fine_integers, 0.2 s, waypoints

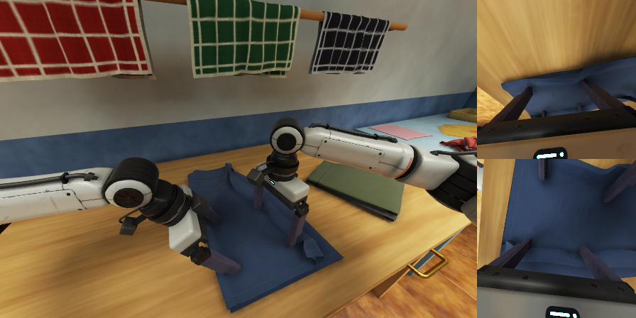R 442 -149 818, 0 0 -100, 92 40 0, 126. L 405 -9 820, 13 -49 -86, 97 25 0, 128. Base. Head -8 30. Camera 159 -12 1196, 86 -12 -50, -14 -99 0
44210,-14902,81824,-17250,-26228,10,12613,40491,-872,82043,16415,21234,-4481,12800,0,0,0,-1383,5240

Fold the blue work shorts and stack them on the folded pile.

44666,-15972,81825,-17267,-26235,41,12614,40503,-796,81644,16453,21295,-4427,12800,-1,1,-4,-1376,5238
